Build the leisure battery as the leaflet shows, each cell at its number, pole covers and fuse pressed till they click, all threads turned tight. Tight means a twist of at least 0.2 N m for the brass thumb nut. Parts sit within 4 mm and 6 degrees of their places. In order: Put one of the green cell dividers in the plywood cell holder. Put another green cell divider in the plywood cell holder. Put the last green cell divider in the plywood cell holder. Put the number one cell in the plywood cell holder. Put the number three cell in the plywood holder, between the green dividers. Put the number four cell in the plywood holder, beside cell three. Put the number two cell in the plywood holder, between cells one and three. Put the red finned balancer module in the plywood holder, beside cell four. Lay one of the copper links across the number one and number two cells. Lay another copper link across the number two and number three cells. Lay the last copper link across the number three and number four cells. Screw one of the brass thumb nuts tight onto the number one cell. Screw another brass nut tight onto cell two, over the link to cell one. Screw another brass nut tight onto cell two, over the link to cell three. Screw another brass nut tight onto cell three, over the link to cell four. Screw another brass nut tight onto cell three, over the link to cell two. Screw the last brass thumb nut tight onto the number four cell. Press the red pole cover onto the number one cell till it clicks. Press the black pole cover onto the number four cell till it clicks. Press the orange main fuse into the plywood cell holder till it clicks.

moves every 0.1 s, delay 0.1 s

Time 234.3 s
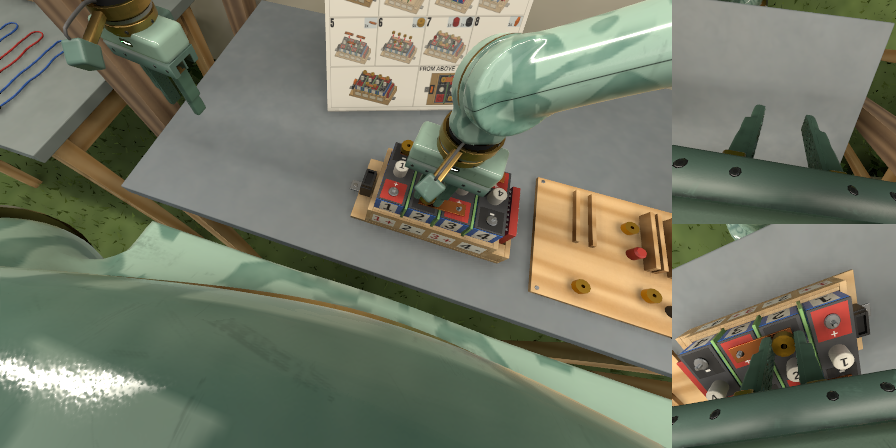C567 R539599305499600500415499553023e595504280 L438584340500600500410500544043e379533300 E519568

R500500499500554500500
R500500499500544500500
R500500499499532500500
R500500499499517500500
R500500499500506500500
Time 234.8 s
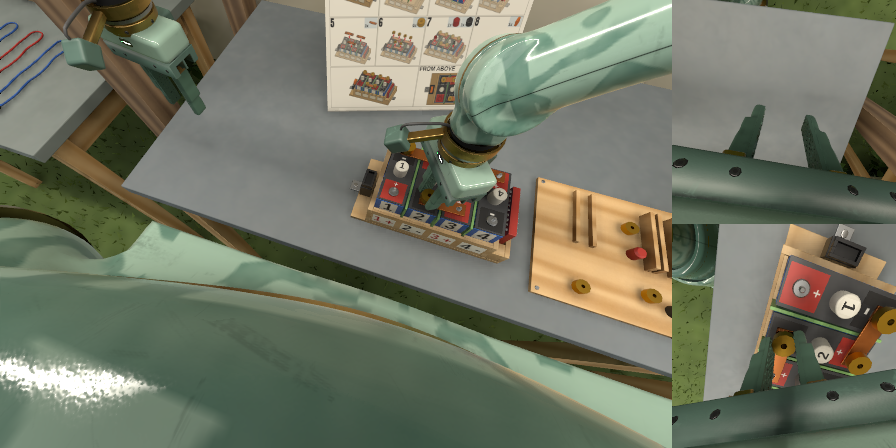C567 R539599305499600500485499599023e588495279 L438584340500600500410500544043e379533300 E519568

hold
hold
R500500499499500500511
hold
hold
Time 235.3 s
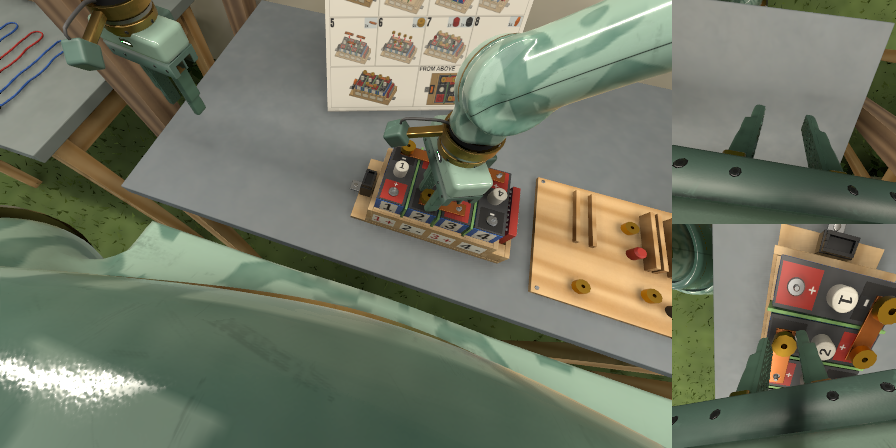C567 R539599305499600500490500600034e587495279 L438584340500600500410500544043e379533300 E519568

hold
R500500500501497500500
R500500500501483500500
R499499500500468500500
R500499500500456500500
